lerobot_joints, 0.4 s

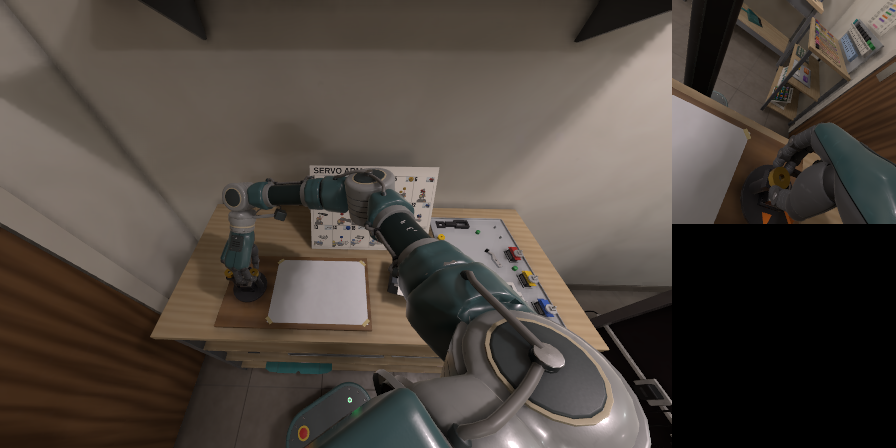R joints 74 20 -92 68 115 -80 -97, 505 18 123, 0 -1 -100, -76 65 -1, 18, tips 15 30 124, 24 63 125, 7 65 125, -10 41 61, -21 40 55. Torso joints 786. Base. Head -29 50. Camera 123 -40 703, 56 -31 -77, -49 -87 0
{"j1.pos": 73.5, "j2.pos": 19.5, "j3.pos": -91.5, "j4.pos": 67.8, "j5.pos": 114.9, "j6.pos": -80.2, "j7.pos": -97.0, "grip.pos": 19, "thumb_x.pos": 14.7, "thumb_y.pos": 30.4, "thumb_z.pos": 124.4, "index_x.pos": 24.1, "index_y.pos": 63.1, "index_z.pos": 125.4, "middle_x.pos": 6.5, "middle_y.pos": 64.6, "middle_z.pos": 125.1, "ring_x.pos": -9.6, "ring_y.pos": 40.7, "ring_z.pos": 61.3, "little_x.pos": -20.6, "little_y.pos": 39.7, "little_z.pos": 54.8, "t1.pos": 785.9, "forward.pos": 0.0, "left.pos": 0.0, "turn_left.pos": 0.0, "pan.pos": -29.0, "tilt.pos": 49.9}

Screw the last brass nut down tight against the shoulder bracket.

{"j1.pos": 74.2, "j2.pos": 33.3, "j3.pos": -95.5, "j4.pos": 89.0, "j5.pos": 104.6, "j6.pos": -48.1, "j7.pos": -49.9, "grip.pos": 4, "thumb_x.pos": 17.3, "thumb_y.pos": 44.6, "thumb_z.pos": 120.3, "index_x.pos": 23.1, "index_y.pos": 57.3, "index_z.pos": 123.8, "middle_x.pos": 6.1, "middle_y.pos": 57.5, "middle_z.pos": 122.4, "ring_x.pos": -9.6, "ring_y.pos": 41.1, "ring_z.pos": 57.9, "little_x.pos": -20.6, "little_y.pos": 39.7, "little_z.pos": 52.2, "t1.pos": 785.3, "forward.pos": -0.1, "left.pos": 0.0, "turn_left.pos": 0.0, "pan.pos": -29.0, "tilt.pos": 50.0}
